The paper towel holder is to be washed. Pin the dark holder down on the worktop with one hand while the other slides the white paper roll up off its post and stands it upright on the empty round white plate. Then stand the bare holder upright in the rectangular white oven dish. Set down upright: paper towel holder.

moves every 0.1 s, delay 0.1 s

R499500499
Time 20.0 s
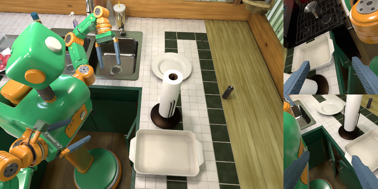C555 R447645317541563566578513439080e413649250 L465656399516562423409540514080e417651436

R499502499 L499502499
R500507500e500507500 L499507499e500507500
R500514500e501513500 L499513500e500513500
R499519499e499518499 L500518500e500518500
R499520499e497519499 L500520499e499518500
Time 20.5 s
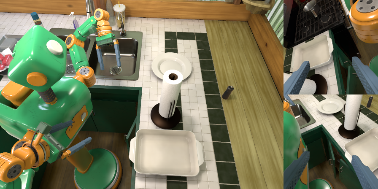C555 R447649317541563566578513439080e413652250 L465660399516562423409540514080e417655436

R500520499e498519500 L499521499e499519499
R499521500e500521500 L499521499e500521500
R499521500e501521500 L500520500e501521500
R500521500e501521500 L500520500e500520500
R500520499e500520500 L499520500e500520500
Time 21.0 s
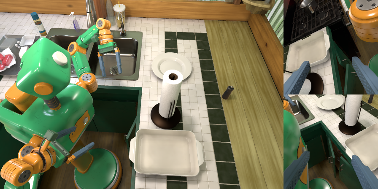C555 R447660317541563566578513439080e412663249 L465671399516562423409540514080e416666436

R499520499e500520500 L499520499e500520500
R499520499e500520500 L499520499e500520500
R499520500e500520500 L500520499e500520500
R500521500e500520500 L500520500e500520500
R500519499e501519500 L500519500e500519500
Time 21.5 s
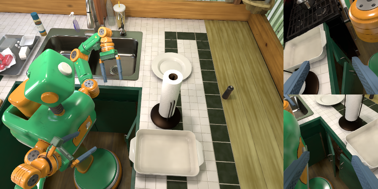C555 R447672317541563566578513439080e412674249 L465683398516562423409540514080e416677436

R499517499e500518500 L499518500e500518500
R499519500e500519500 L499519499e500519500
R499518500e501518501 L499517499e501518500
R500513499e504515501 L500513500e502515500
R500506499 L500506500
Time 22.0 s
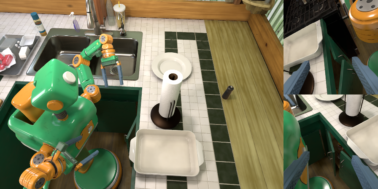C555 R447681317541563566578513439080e413685249 L464692398516562423409540514080e416687436

hold
hold
hold
hold
hold
Re491497499
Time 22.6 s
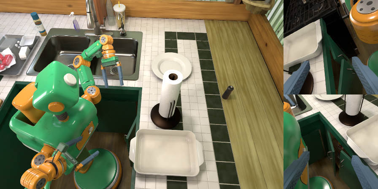C555 R447682317541563566578513439080e413686250 L465694399516562423409540514080e417689436

Re479493498
Re475490499
Re476491500
R499501499e479492501
Re483493502
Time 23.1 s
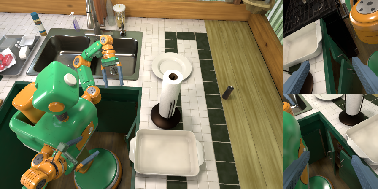C555 R447682317541563566578513439080e404683249 L465694399516562423409540514080e417689436

Re484492503
Re486493503
Re488493503
Re488494503
Re489493504
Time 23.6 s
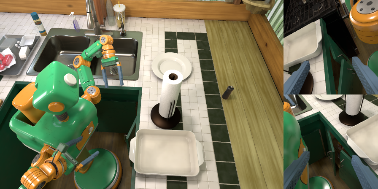C555 R447682317541563566578513439080e396679250 L465694399515562423409540514080e417689436

R500500500500500500460
R503500502501498500460 L502500499
R507501505503495500460 L504500499498499501500e507504503
R513500510506492499460e509497500 L508499500497499502500
R518498515508490498461 L512498501496499502500
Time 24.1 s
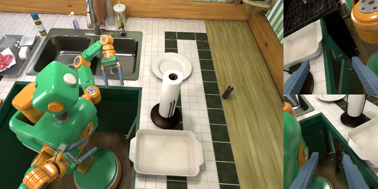C555 R448682318538562569580514442039e395677251 L465693398516561423409539513080e418690437

R523498518510489496500 L517497501495498502500
R528498520513489494500 L520497500493497503500
R531497520515490492500 L523497500492497504500
R533497520516493491500 L525496501491497504500
R535498519516497490500 L526495501491496503500
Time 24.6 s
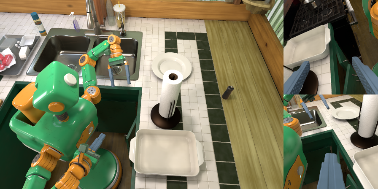C555 R462681329526543586591517463000e407676251 L475692399515553417407535506080e425689439

R537500519516500490500 L526495501491496503500
R539501519516502489500 L525495501491496504500
R540503518515505489500 L525495501491496504500
R541506518514509490500 L525494501491496504500
R542509519513512491500 L525494501491496503500
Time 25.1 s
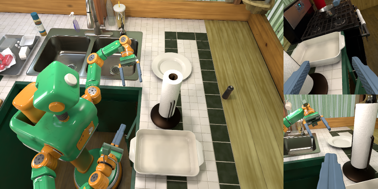C555 R483681340530512595594510469000e424686253 L490689400516539409404528494080e436689441

R541513519511515492500 L525494501491496503500
R540517519508517493500 L525495502491496504500
R537521521505518496500 L525495502491496504500
R533526522503519499500 L525494501491496503500
R526531524500519502500e524512529 L525494501491496504500
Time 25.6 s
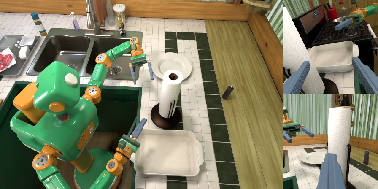C555 R504688350551491586586506449000e439701263 L503687401519526405403519485080e448690440

R519534526497519504500e523508531 L525494502491496504500
R511538527494517507500e523501535 L525494502491496503500
R502538528492515509500e522494538 L525494502491496503500
R493537529490512510500 L523494501492496503500
R485535528488509511500 L519495501493497503500
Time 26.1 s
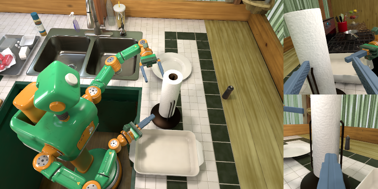C555 R515709366578501563562507422000e451704280 L519684403524509403403508476080e461691436

R479531526488506511500 L515496501495498503500
R477525522489504510500 L511497500496498502500
R482516515491502508500 L507498498497498501500
R488509509495501505500 L503498498498499501500
R493504503498500502500
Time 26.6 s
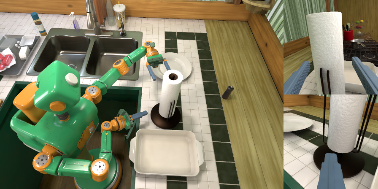C555 R506724379582527550552501415000e456701298 L528682404528501404404501472080e471692431

R497501500 L498500498
hold
hold
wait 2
R498499499
R497499499
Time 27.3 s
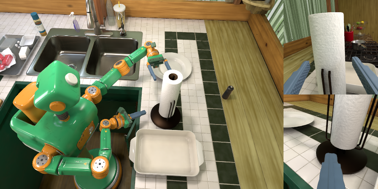C555 R505725380582529550552500415000e456700299 L528682404528500404404500472080e472691430

hold
hold
R499500500
R502503502 L499501496
R507507505499499500500 L501503492500499499500
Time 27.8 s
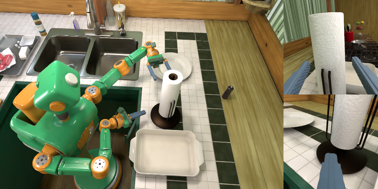C555 R505725380582529550552500415000e456700299 L528682404528500404404500472080e472691430

R514514510499498501500 L504505485
R520519514499497502500 L506506480
R520521515499497502500 L506504478
R518521514499497501500e496517518 L505502478
R510519508e494522512 L502500482
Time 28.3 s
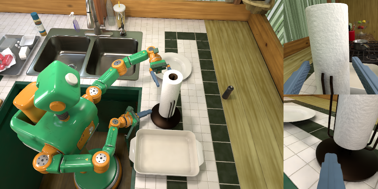C555 R515734387579532552555500417000e456703306 L532684395529500404404500471080e468693432

R502517502e494520506 L501500486
R499512500e495514504 L500499489
R499507500e497508503 L500499491
R498503499
R498501499
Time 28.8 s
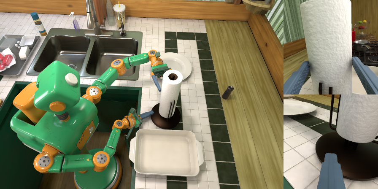C555 R517741389578532553556500417000e453712309 L534684388529500404404500471080e467693433

hold
hold
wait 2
L497500498
hold
hold
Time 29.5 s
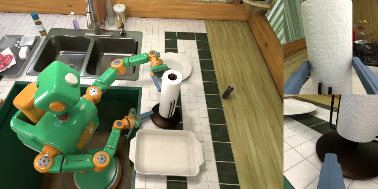C555 R517741389578532553556500417000e453713309 L533684388529500404404500471080e467694433

hold
hold
R499502499
hold
R499503499
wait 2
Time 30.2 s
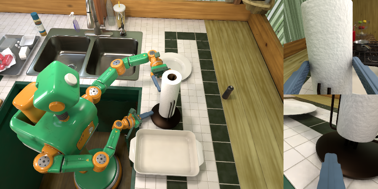C555 R516741389578531553556500417000e453713309 L533684388529500404404500471080e467694433

L499500499500500500496
R500504500
L499500499500500500496
L500500499500500500496
hold
L500500499500501500496
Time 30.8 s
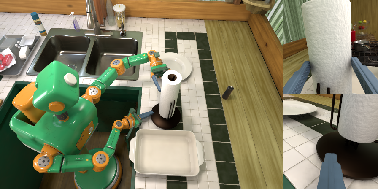C555 R516741389579531553556499417000e453713309 L533684388529500404404500471075e467694433

hold
L500500498500500500496
hold
L500500498500500500496
hold
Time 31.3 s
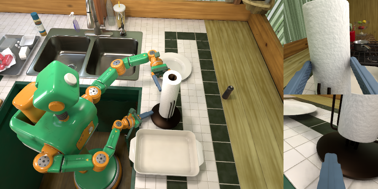C555 R516741389579531553556499417000e453713309 L533684388529500404404501471071e467694433

L500500498500500500496
L500500498500500500505
hold
L500501499500500500505
hold
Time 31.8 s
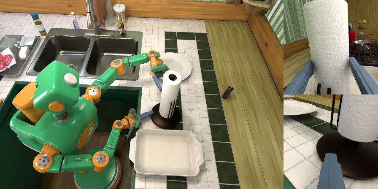C555 R516741389579531553556499417000e453713309 L533684388529500404404501471067e467694433

L500501498500500501505
R500504499
hold
L501501494501500500515
L503501486
L504501483
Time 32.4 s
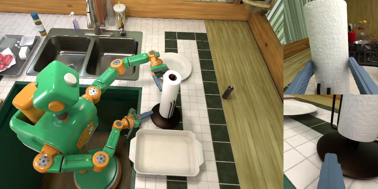C555 R516741389579531553556499417000e453713309 L533684388529500404404501471066e467694433

L502500491
hold
L500500499499500500496
hold
R501504499 L500500499500500500496
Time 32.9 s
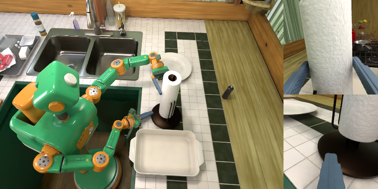C555 R516741389578531553556499417000e453713309 L534684384529500404404501471079e467694433

hold
L500500499500500500496
L500500499500500500496
L500500499500500500506
L500500499500500500506
L500500499500500500506
L500500499500500500506
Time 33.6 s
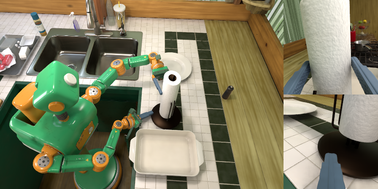C555 R516741389578531554557499418000e453713309 L534684384529500404404501471075e467694433

L500500499500500501506
L500500499500500501506
L500500499500500500506
L500500499500500500510
L501500495
L502500492
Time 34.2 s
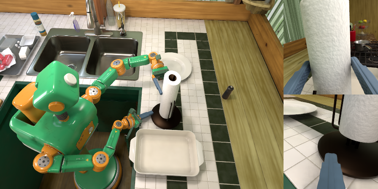C555 R516741389578531554557499418000e453713309 L534684384529500404404500471080e467694433

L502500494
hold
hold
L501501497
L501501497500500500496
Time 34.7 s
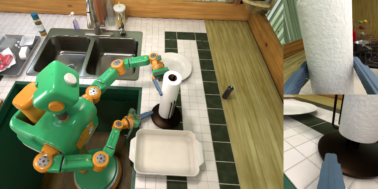C555 R516741389579531554557499418000e453713309 L534684382529500404404500471080e468694433

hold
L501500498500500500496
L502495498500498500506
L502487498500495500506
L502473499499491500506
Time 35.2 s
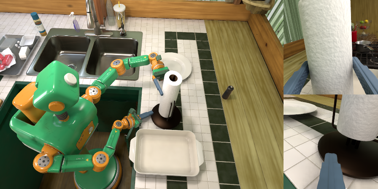C555 R516741389578531554557499418000e453713309 L535683382531500405405500469077e467694433

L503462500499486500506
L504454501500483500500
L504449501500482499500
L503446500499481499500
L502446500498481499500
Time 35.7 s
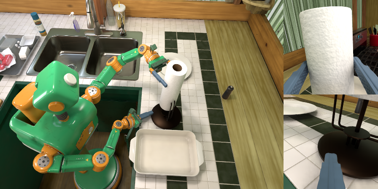C555 R516741389579531553556499417000e453713309 L536660382557502418418501443080e462691435

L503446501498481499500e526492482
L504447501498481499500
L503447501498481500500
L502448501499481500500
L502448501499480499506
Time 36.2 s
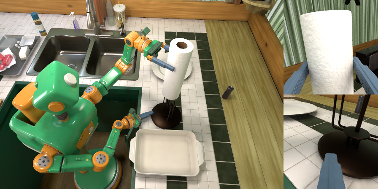C555 R516741389579531553556499417000e453713309 L537631383582501442442500418078e476682425

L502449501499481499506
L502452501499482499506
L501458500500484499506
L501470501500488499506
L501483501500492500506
